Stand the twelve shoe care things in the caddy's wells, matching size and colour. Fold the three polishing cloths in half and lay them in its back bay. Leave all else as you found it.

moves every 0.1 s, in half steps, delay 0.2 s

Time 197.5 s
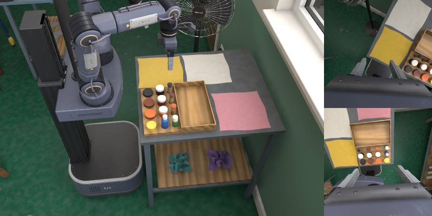C549 R508714502499600500510500400110e437652469 L477739603521597511545501411066e401659635

R493528523500482498460 L508518503502522502500
R495536530502476498500 L510522503502530502500
R494540532502474498460 L510524503502534502500
R492542533502472498460 L509526505502534502495
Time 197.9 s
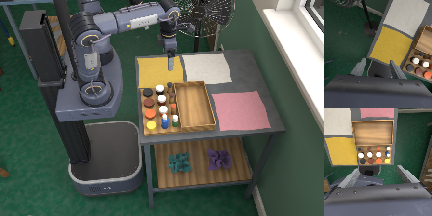C549 R507718505500600500518500402105e438652469 L478742603521597510536502407066e402658634

R492544535502470498500 L509526505502534502500
R492544535502472500500 L509526505502534502495
R492544535500472500500 L509526505502534502500
R492542533500472498500 L509526505502534502500
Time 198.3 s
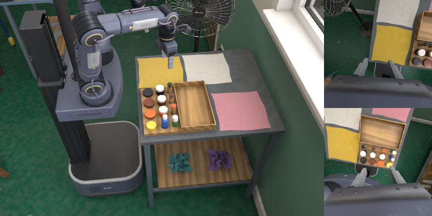C549 R506727512501600501538501408058e441653470 L481747604521598506511503401056e404656631

R492542533502472498500 L509526505502536502500
R492542533502472498500 L510526503502536502500
R492544535502470498500 L511526505502536502500
R492544535502470498500 L511528505502536504500
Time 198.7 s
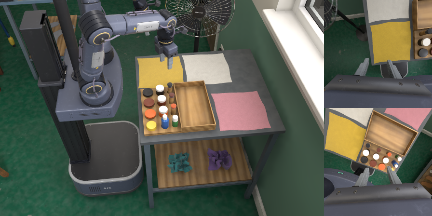C549 R505737520501600502557501418051e446653472 L483754605520598501485504401051e409654626

R492544535502470498500 L509528505502536504500
R492542533502472498500 L507526505502534502500
R492542533502472498500 L507526505502534502500
R492544533502472498500 L509526505502536502500
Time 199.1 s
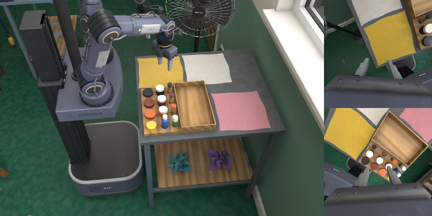C549 R504747527501600503574501432051e453655475 L486760606516599498459505409051e418651618

R492544533502472498500 L512526503502536502500
R492544535502472498500 L509526505502536502500
R492542535502470498500 L507528505502536502500
R492542533502472498500 L507526505502534502500
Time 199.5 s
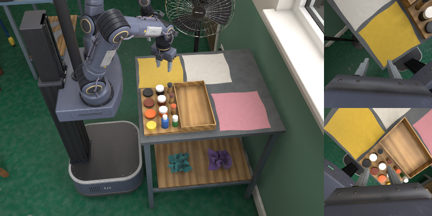C549 R503757535501600505586501450051e460657479 L488766607514599495437504422051e427650614

R492544535502472500500 L509526505502536502500
R492544535500472498500 L509526505502536504500e545510495
R492544535500470498500 L509528505502536504500
R492542533502472498500 L507526505502534502500
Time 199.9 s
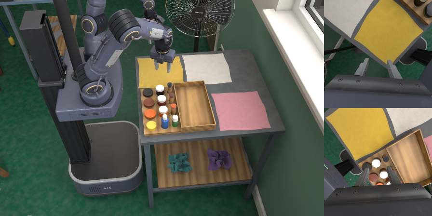C549 R502767542500600506595502469051e469661485 L491772609510599493419504442051e436652613

R494542532502472498500 L505524505502534502500
R493542529502470498500 L505526505502534502500
R493544525502470498500 L505526505502536502500
R493548521502474498500 L505530505502534502500
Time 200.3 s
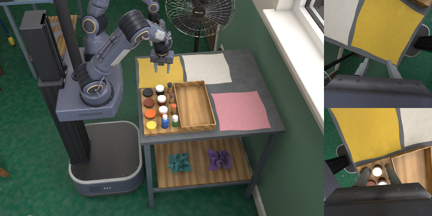C549 R501776550500600507600501491051e477666492 L493778610505600492406502465051e445655613

R496560518500484500500 L506546503502526502500
R496572516 L507564505500516502500
R497572510 L507572505500506500500
R498564504 L502574502
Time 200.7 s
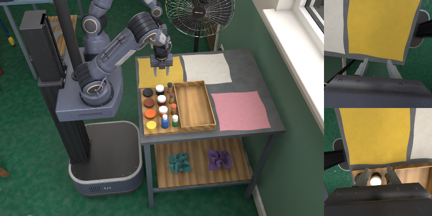C549 R500788555499600507600500509051e484673498 L494786611501600492401500488051e454660615

R498550498 L498560498
R498534498 L498542498
R498516500 L498522498
hold
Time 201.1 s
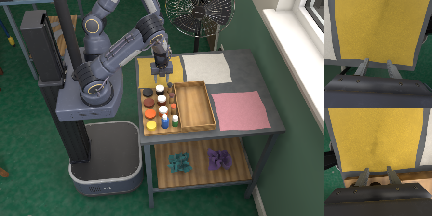C549 R500802556499600507600501509051e490680506 L495801611500600492400500491051e467669617

R498498498
hold
hold
hold
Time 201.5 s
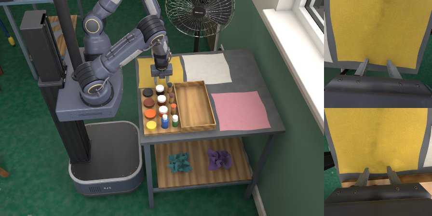C549 R499804556499600507600500509051e490681508 L495804611501600492400500491051e469671617

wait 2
R496498498
hold
R498498500 L498498500
hold
L498500500
R498502498 L498502500500502500500
R498506498 L498504498
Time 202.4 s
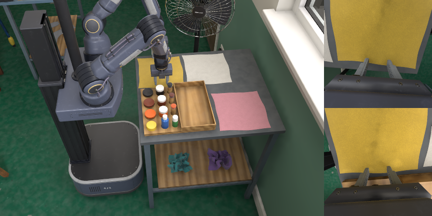C549 R499804556499600507600500509051e490681508 L495804611501600492400500491051e469671617

R498508500502500500500 L498508498
R500510500 L498510500
R500510500 L498508500
R498508500 L498506500
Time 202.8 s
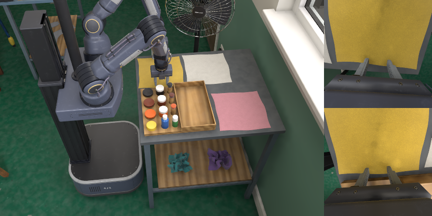C549 R499805556499600508600500509051e491682508 L495806611501600492400500492051e470672617

R498504500500502498500 L498504500
R498502498 L498502500
L498502500500500500497
L498502498500500500496
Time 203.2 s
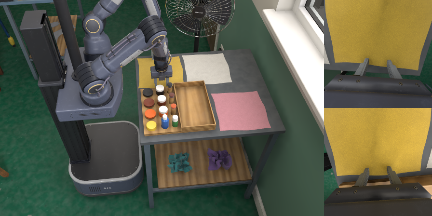C549 R499807557500600508600500508051e491683509 L495807612501600492400500492051e471674618

R498500500500500500497 L498502498500500500508
hold
hold
R498500498500500500496
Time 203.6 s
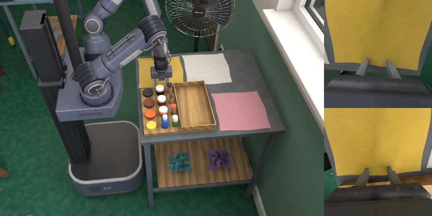C549 R499807557500600508600500508051e491683510 L495807612500600492400500492048e471674618

hold
R500500498500500500503
hold
hold
R500500500500500500495 L498502500500500500495
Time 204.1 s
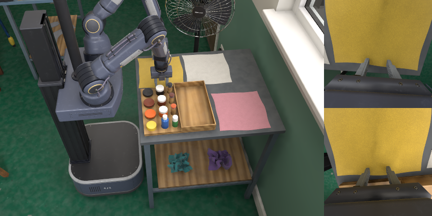C549 R499807557499600508600500508047e491683509 L495807612500600492400500492049e471674618

R498500500500500500495
hold
hold
R498500500500500500495 L498502498500500500495
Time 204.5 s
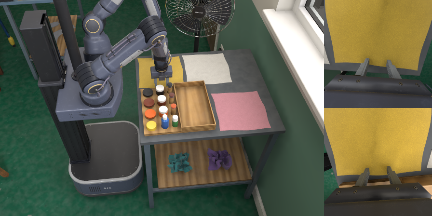C549 R499807557499600508600500508048e491683509 L495807612500600492400500492049e471674618

hold
R500500500502500500495 L498502498500500500495
hold
R498500498500500500495 L498502500500500500495
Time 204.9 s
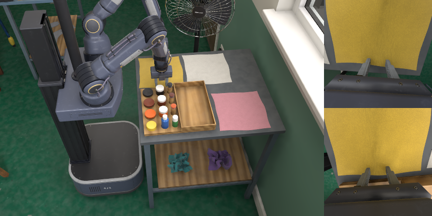C549 R499807557499600508600500508044e491683509 L495807612500600492400500491038e471674618

hold
L498502500500500500495
hold
R498500500500500498495 L498502498500500500495
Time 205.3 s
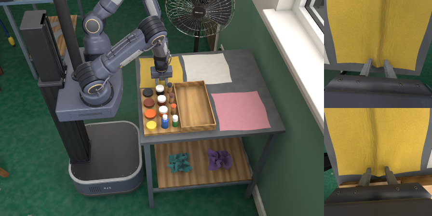C549 R499807557499600508600500508035e491683509 L495807612500600492400500491029e471674618

hold
R498500500500500500495 L496502500500500500495
hold
R500500498500500500495 L498502500500500500495
